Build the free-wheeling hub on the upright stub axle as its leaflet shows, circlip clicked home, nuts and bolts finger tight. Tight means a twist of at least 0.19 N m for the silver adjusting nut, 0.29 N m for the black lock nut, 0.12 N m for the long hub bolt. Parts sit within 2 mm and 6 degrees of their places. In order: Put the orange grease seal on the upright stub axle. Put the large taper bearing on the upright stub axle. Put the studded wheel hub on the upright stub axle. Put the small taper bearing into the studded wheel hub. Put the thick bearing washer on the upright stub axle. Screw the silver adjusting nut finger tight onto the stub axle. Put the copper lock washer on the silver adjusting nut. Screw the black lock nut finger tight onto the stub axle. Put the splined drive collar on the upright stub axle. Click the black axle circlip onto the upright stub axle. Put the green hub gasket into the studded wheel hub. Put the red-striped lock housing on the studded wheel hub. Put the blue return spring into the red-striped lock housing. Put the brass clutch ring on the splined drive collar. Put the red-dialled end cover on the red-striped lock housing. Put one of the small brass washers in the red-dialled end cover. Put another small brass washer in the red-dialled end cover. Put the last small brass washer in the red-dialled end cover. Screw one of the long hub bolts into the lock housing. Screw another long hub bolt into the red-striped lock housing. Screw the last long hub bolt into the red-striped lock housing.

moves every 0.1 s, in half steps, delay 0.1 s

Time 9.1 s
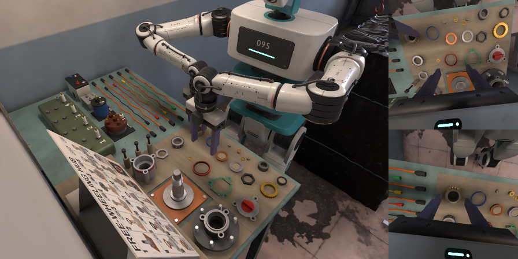C542 R505687462500600500569500427074e453609515 L510668407501600500570500428080e575592372

L496592508
L496576506e489534510
L498554505e491524510
R500500500 L499534503
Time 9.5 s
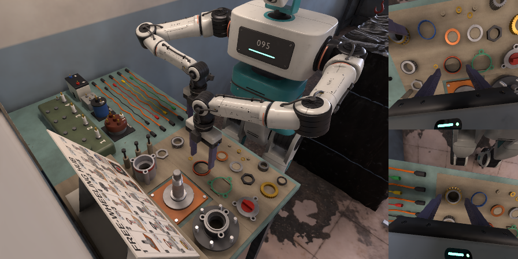C542 R505687462500600500569500427074e453609515 L509687409500600500568500427080e573601374

L500516500
hold
hold
hold
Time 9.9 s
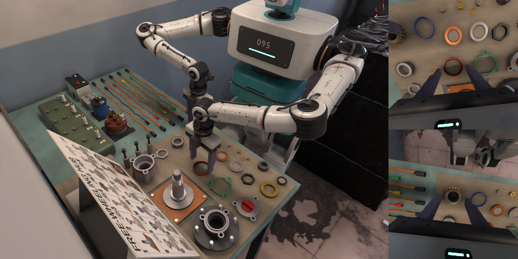C542 R505687462500600500569500427074e453608515 L509690409500600500569500427080e573602374

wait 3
L502516499
L503530501
L501530502
L498522501
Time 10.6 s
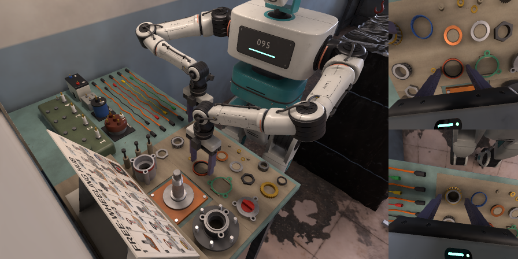C542 R505687462500600500569500427074e453608515 L509694409500600500569500427080e573605375

hold
L500502500
L500500500500500500481
hold
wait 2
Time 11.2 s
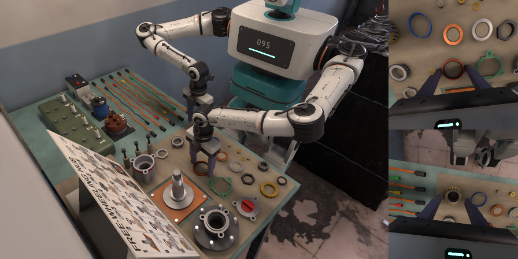C542 R505687462500600500569500427074e453608515 L509696409500600500569500427080e573606375

hold
hold
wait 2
L500488500
L500474500
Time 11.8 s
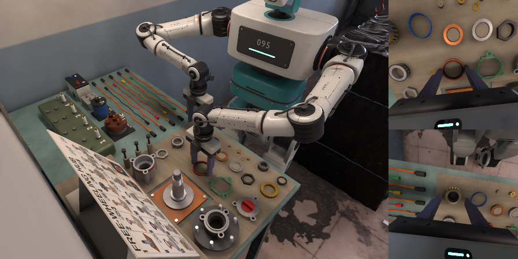C542 R505687462500600500569500427074e453608515 L509696409500600500569500427071e573606375

L499454498
L496436495e500460494
L491416486
L484402478499500498500
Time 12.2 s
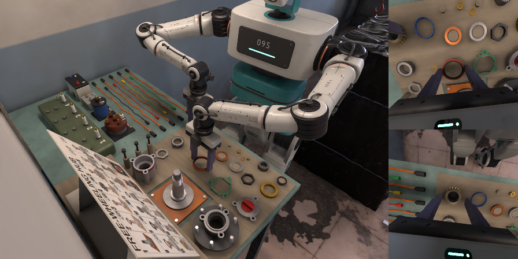C542 R505688462500600500569500427074e453609515 L508684408500600500569500427071e573598373

L478400465
L470406455
L462416443
L457428434e484466516
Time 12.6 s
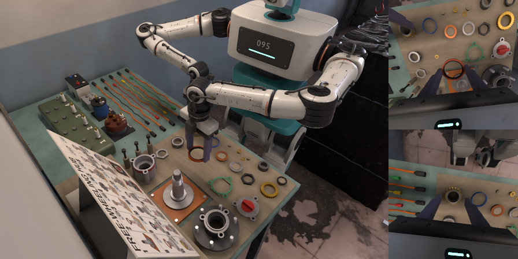C542 R505687462500600500569500427074e453609515 L503663400500600500569500427071e573589374

L451444426e478474522
L446460421e469484532
L450486428
L461506441
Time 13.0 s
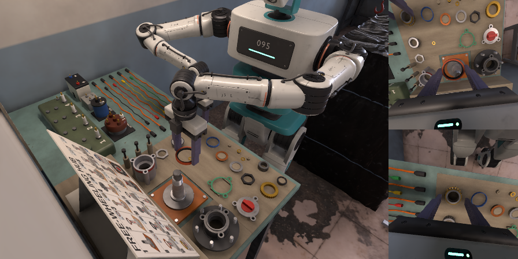C542 R505687462500600500569500427074e453609515 L492652384501600501569500427071e566586381

L477522463
L488524483
L496518493
hold
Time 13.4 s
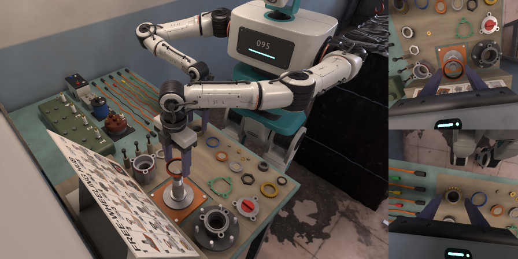C542 R505687462500600500569500427074e453609515 L488656377501600500569500427071e562589384

hold
hold
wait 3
L498514501
L498534501
